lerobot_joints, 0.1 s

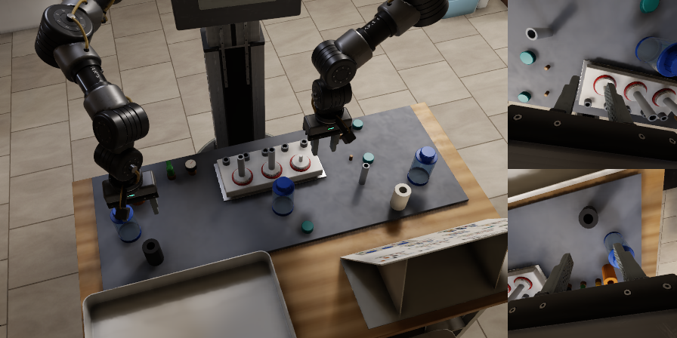R joints 103 24 -124 65 -68 23 -54, 642 -318 188, 0 0 -100, 10 -99 0, 63. L joints 102 20 -117 102 -66 6 -3, 511 160 157, 0 0 -100, 10 -99 0, 40. Torso joints 837. Base. Camera 1305 -131 1200, -59 8 -81, 16 99 -3
{"right_j1.pos": 103.0, "right_j2.pos": 24.3, "right_j3.pos": -124.2, "right_j4.pos": 65.1, "right_j5.pos": -68.5, "right_j6.pos": 22.6, "right_j7.pos": -54.1, "right_grip.pos": 57, "left_j1.pos": 102.0, "left_j2.pos": 19.7, "left_j3.pos": -116.8, "left_j4.pos": 102.4, "left_j5.pos": -65.5, "left_j6.pos": 6.4, "left_j7.pos": -2.9, "left_grip.pos": 36, "t1.pos": 836.9, "forward.pos": 0.0, "left.pos": 0.0, "turn_left.pos": 0.0}

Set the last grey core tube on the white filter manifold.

{"right_j1.pos": 103.2, "right_j2.pos": 24.2, "right_j3.pos": -124.2, "right_j4.pos": 65.2, "right_j5.pos": -68.6, "right_j6.pos": 22.6, "right_j7.pos": -54.1, "right_grip.pos": 57, "left_j1.pos": 101.2, "left_j2.pos": 26.0, "left_j3.pos": -119.4, "left_j4.pos": 100.5, "left_j5.pos": -64.2, "left_j6.pos": 5.6, "left_j7.pos": -11.1, "left_grip.pos": 36, "t1.pos": 836.3, "forward.pos": 0.0, "left.pos": 0.0, "turn_left.pos": 0.0}
